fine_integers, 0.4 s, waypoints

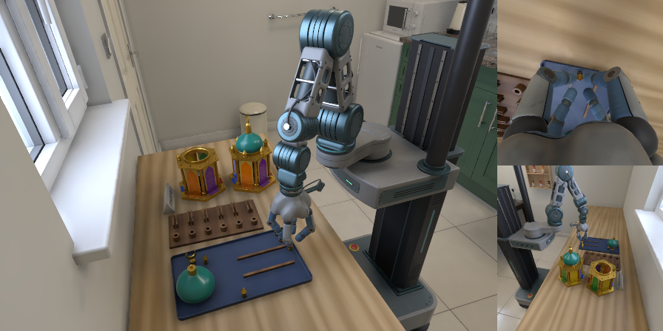R 407 181 66, 0 -1 -100, 54 84 0, 25, tips 0 -22 158, 22 0 157, 0 22 158, -22 0 157. Base. Camera 665 800 730, -20 -82 -54, -96 28 -7
40661,18063,6573,8851,30091,-64,2512,0,-2216,15755,2196,0,15720,0,2196,15754,-2173,0,15739,0,0,0

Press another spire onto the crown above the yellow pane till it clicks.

40746,18091,6129,8850,30098,-8,2506,0,-2156,15800,2248,0,15801,0,2178,15780,-2225,0,15802,-2,0,-2
